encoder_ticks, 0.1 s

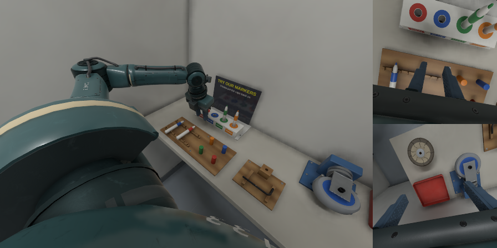R joints 115 37 -100 83 -71 98 -135, 508 -204 266, 0 0 -100, 0 100 0, 110. L joints 84 81 -87 111 78 -74 -143, 444 406 96, 28 3 -96, 9 -100 0, 32. Torso joints 349. Base. Head 51 41. Camera 82 66 479, 47 59 -66, 78 -62 0
3360,2470,908,2989,1243,3162,514,110,2999,2973,1056,3314,2933,1206,421,32,349,0,0,2048,2632,2520

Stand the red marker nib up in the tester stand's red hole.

3360,2470,908,2989,1243,3162,514,110,3012,2951,1067,3258,3015,1092,369,32,349,0,0,2048,2632,2519
